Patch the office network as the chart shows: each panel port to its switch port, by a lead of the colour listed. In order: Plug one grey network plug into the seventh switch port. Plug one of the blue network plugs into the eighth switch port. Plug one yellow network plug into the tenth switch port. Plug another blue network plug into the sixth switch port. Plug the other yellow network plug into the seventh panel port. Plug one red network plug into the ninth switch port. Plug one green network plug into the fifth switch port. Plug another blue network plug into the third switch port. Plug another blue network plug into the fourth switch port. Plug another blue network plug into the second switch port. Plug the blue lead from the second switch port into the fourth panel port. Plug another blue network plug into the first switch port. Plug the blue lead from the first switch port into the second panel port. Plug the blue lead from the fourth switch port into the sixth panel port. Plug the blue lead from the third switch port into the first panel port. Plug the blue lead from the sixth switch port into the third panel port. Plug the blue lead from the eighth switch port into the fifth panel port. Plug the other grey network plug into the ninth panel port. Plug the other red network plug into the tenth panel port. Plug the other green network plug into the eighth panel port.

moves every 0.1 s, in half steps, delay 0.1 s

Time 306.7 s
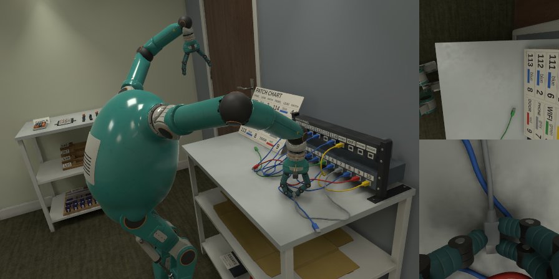C520 R566649485498600503403498523007t500490642i512515644m488513645e515553446 L478544650512598514594484532126t500575645i512426647m488426647e409520665

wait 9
Re498508498
hold
Re495512495
hold
Re495514493
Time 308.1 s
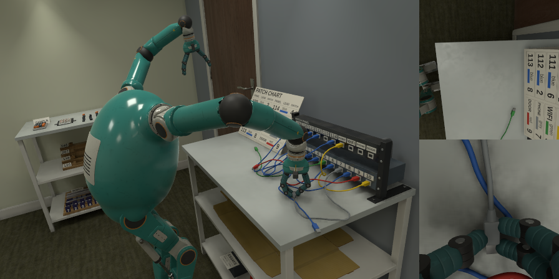C520 R566649485498600503403498523007t500490642i512515644m488513645e514554446 L478544650512598514594484532126t500575645i512426647m488426647e409520665

hold
Re497518492
Re494530485
Re491538481
R497494496500496498500e487532480
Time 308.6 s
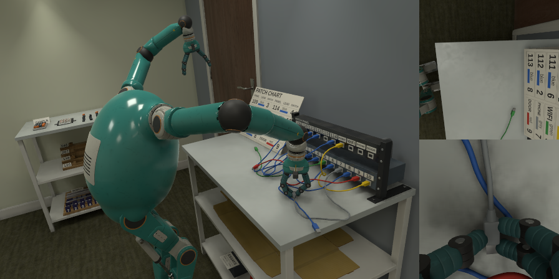C520 R566649485498600503403498523007t500490642i512515645m488513645e513560442 L478544650512598514594484532126t500575645i512426647m488426647e409521665

R493470495500492498500e481514481
R480460491500478500500
R459472484500458500500
R448486478500444498500
R445496474500440500500
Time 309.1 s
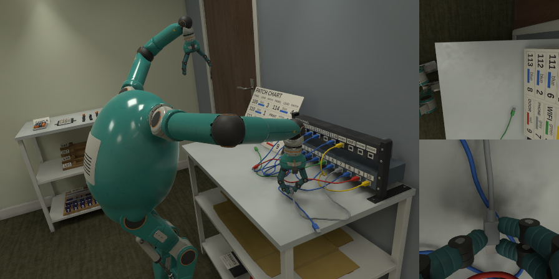C520 R560643482498600503400498500007t500490642i512515645m488513645e503569433 L479544650512598514594484532126t500575645i512426647m488426647e409521665

R446498476500440500500
R444500476500442500500
R446506478500446500500e454516475
R452514479500450500500
R465522485500462502500
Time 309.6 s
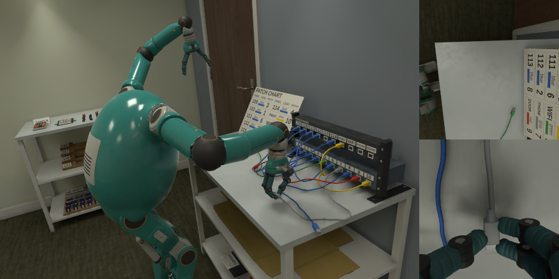C520 R545643476498600501414499449007t500490642i512515645m488513645e490576425 L479543650512598514594484531126t500575645i512426647m488426647e409520665

R483532493500482502500
R496528499
R500514500500500500500
hold
hold
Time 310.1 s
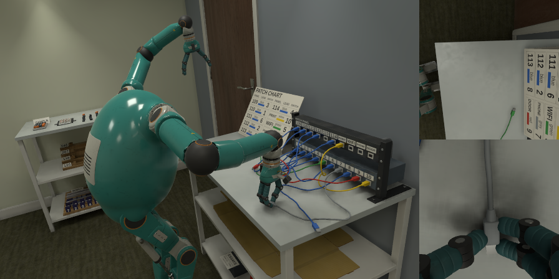C520 R542649474497600501421498439007t500490642i512515645m488513645e489577425 L479544650512598514594484532126t500575645i512426647m488426647e409520665

Rt500520489i500482493m500482492
Rt500507497i500494498m500494498
Rt500499500i500501500m500501500
Rt500498500i500502500m500502500
Rt500497500i500503500m500503500
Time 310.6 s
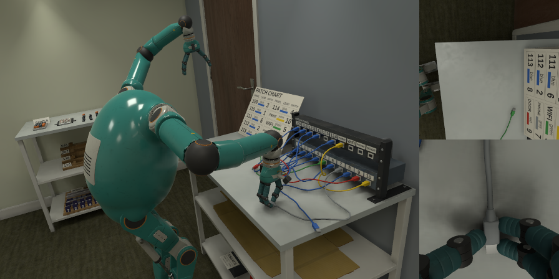C520 R542649474497600501421498439011t500488643i512517646m488515646e489577425 L479544650512598514594484532126t500575645i512426647m488426647e409520665

hold
hold
Rt500496501m500502500
R500498500t500494502i500501501m500503501
R498478502t500494502i500502501
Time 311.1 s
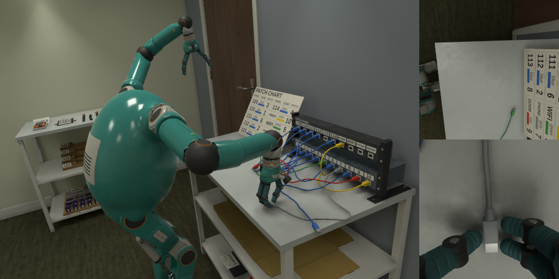C520 R542649474497600501421498439019t500483644i512519646m488518646e489577425 L479544650512598514594484532126t500575645i512426647m488426647e409520665

R497458505m500502501
R495442505t500497500
R495442505t500498500m500501500
R496462503
hold
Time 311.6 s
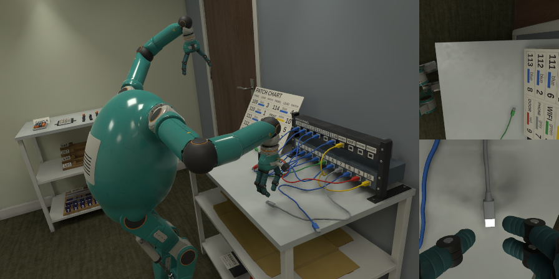C520 R541636475497600501421498439025t500478645i512520646m488520647e488576424 L479544650512598514594484532126t500575645i512426647m488426647e409520665

hold
hold
R507476493500528500500
R512452484498558500500
R515442480498572500500
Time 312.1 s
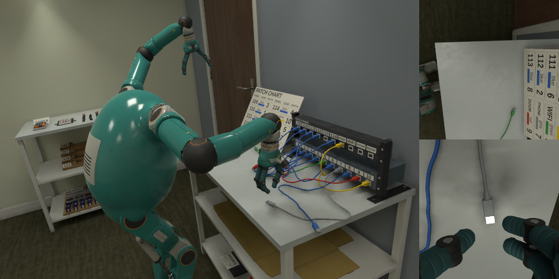C520 R542631474497600501410498457025t500478645i512520646m488521647e487575424 L479544650512598514594484532126t500575645i512426647m488426647e409520665

R515442480500574500500
R515440480500574500500e502486502
R515440480498576502500e504484501
R515444478498578502500e502472502
R516448475500576500500e498466500
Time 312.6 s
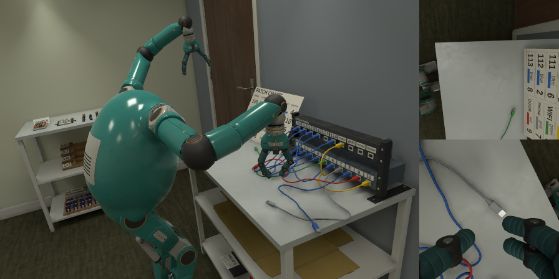C520 R545616469498600503402498519025t500478645i512520646m488521647e487573424 L479544650512598514594484532126t500575645i512426647m488426647e409520665

R522456470500576500500e498470500
R525464466498576500500
R529474461498576500500
R530482457500576500500
R533492452500576500500
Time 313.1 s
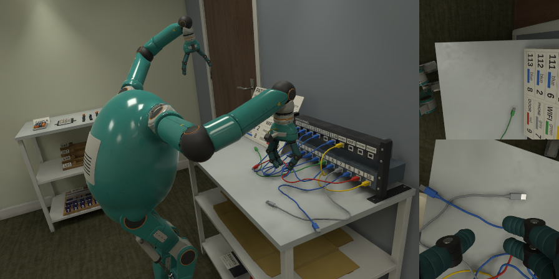C520 R553606458501600504444498583025t500478645i512520646m488521647e487567424 L479544650512598514594484532126t500575645i512426647m488426647e409520665

R537498450498576500500
R536506454498576500500e507486505
R532516457500576500500e505488503
R529524461500576500500
R525530466500576500500
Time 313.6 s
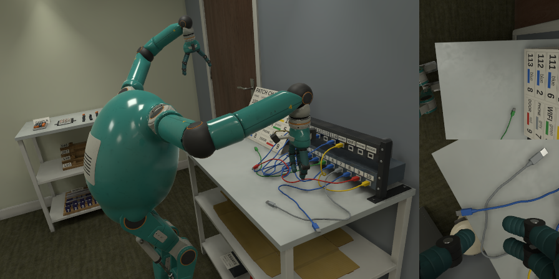C520 R561608446502600502513498599025t500478645i512520646m488521647e489565425 L479544650512598514594484532126t500575645i512426647m488426647e409521665

R522540470498576500500
R518548475498576500500
R515554480500576500500
R513558482500576500500
R512562484500576500500
